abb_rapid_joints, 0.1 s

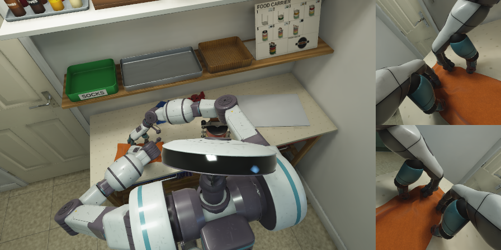R joints 89 8 -104 70 111 -37 -49, 657 245 823, -1 7 -100, -8 99 7, 47, tips 21 24 154, 30 91 155, 6 92 155. L joints 46 48 -61 120 11 -107 110, 555 270 823, 4 6 -100, -58 -81 -7, 45, tips 21 -27 153, 30 -91 154, 6 -92 154. Torso joints 530. Base. Camera -127 113 2036, 56 -14 -81, -27 -96 -2
T_ROB_R: MoveAbsJ [88.7,8.1,-103.7,70.1,111.3,-37.1,-48.9], vmax, fine, tool0;
T_ROB_R: g_MoveTo 47.1;
T_ROB_R: Set_thumb [21.4,23.9,153.7];
T_ROB_R: Set_index [29.8,91.1,154.8];
T_ROB_R: Set_middle [5.8,91.7,154.7];
T_ROB_L: MoveAbsJ [46.1,48.4,-61.3,119.6,10.8,-106.7,109.6], vmax, fine, tool0;
T_ROB_L: g_MoveTo 44.5;
T_ROB_L: Set_thumb [21.5,-26.9,152.9];
T_ROB_L: Set_index [29.9,-91.1,154.4];
T_ROB_L: Set_middle [5.7,-92.4,154.2];
Set_torso [529.6];
Set_base [0.0,0.0,0.0];

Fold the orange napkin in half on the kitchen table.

T_ROB_R: MoveAbsJ [88.0,8.3,-103.0,69.9,111.7,-37.0,-49.9], vmax, fine, tool0;
T_ROB_R: g_MoveTo 36.1;
T_ROB_R: Set_thumb [22.4,34.7,151.7];
T_ROB_R: Set_index [29.8,84.7,153.3];
T_ROB_R: Set_middle [5.8,87.7,153.7];
T_ROB_L: MoveAbsJ [46.1,48.3,-61.7,119.5,9.8,-106.9,109.7], vmax, fine, tool0;
T_ROB_L: g_MoveTo 18.0;
T_ROB_L: Set_thumb [23.1,-48.1,148.4];
T_ROB_L: Set_index [29.9,-77.9,151.9];
T_ROB_L: Set_middle [5.7,-85.3,152.7];
Set_base [0.0,-0.2,0.0];
